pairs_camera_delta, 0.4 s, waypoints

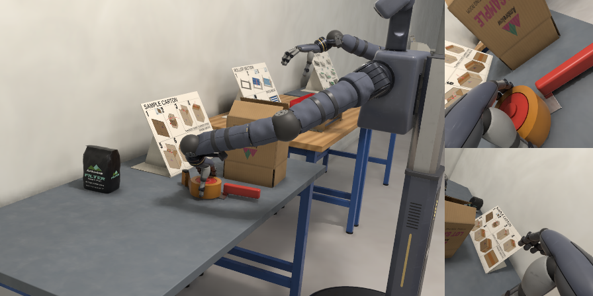R 314 -345 2287, -46 87 14, -85 -40 -35, 89, tips 15 -5 124, 21 99 125, 4 99 125, -13 99 122, -27 99 105. L -56 135 1853, -2 92 40, -31 37 -88, 96, tips 16 4 125, 21 -115 118, 4 -113 122, -13 -109 120, -28 -107 100. Base. Camera 1446, 7 -96 -27

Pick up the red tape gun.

R: position x=+0 y=+0 z=+0 grip=+1 thumb thumb_x=+0 thumb_y=+0 thumb_z=+0 index index_x=+0 index_y=+0 index_z=+0 middle middle_x=+0 middle_y=+0 middle_z=+0 ring ring_x=+0 ring_y=+0 ring_z=+0 little little_x=+0 little_y=+1 little_z=+0 | L: position x=+0 y=-5 z=-1 rotation rx=+0.0 ry=+0.0 rz=+0.1 grip=-8 thumb thumb_x=+0 thumb_y=-38 thumb_z=+0 index index_x=-1 index_y=+22 index_z=+6 middle middle_x=+0 middle_y=+17 middle_z=+2 ring ring_x=+1 ring_y=+9 ring_z=+2 little little_x=+0 little_y=+2 little_z=+1 | base forward=+0 left=+0 turn_left=+0.0
